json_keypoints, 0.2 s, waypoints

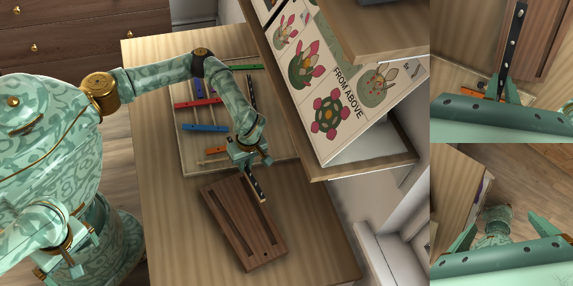R 417 -140 290, 0 0 -100, 0 -100 0, 110. L 516 394 110, 0 -1 -100, -48 -88 0, 15. Base. Camera 867 -208 1206, -35 46 -82, 79 61 0
{"right": {"points": [417.2, -140.2, 410.4, 417.1, -75.4, 290.3, 417.1, -205.4, 290.5]}, "left": {"points": [516.5, 394.9, 230.0, 508.0, 378.9, 110.1, 525.0, 409.7, 109.9]}, "base": [0.0, 0.0, 0.000]}

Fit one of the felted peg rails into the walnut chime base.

{"right": {"points": [417.2, -140.6, 410.2, 417.1, -75.6, 290.2, 417.1, -205.6, 290.3]}, "left": {"points": [535.9, 342.6, 230.4, 531.4, 333.0, 110.4, 540.4, 350.9, 110.3]}, "base": [0.0, 0.1, 0.000]}
